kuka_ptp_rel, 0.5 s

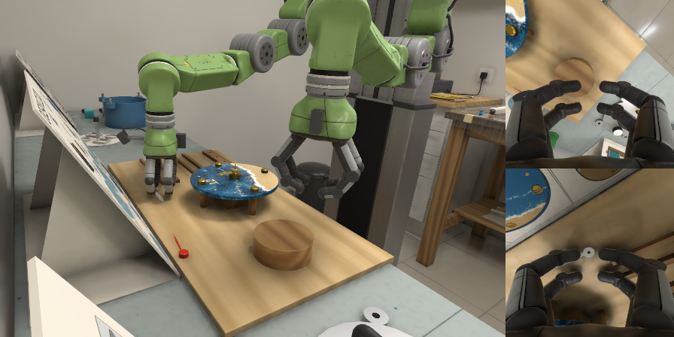R joints -18 28 34 25 146 106 -78, 606 -31 14, 0 0 -100, -46 -89 0, 23, tips 18 -19 131, 18 20 131, -18 19 131, -18 -19 131. L joints 17 -17 85 40 52 -138 -22, 489 320 128, 0 0 -100, -53 85 0, 23, tips 18 20 130, 18 -19 130, -18 -19 131, -18 19 131. Torso joints 725. Base. Camera 851 661 340, -54 -76 -35, -83 56 6

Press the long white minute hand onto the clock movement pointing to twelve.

R: PTP_REL {A1 0.02, A2 3.88, A3 -5.25, A4 2.68, A5 -0.86, A6 1.98, A7 32.81}
L: GRIP(22.6)
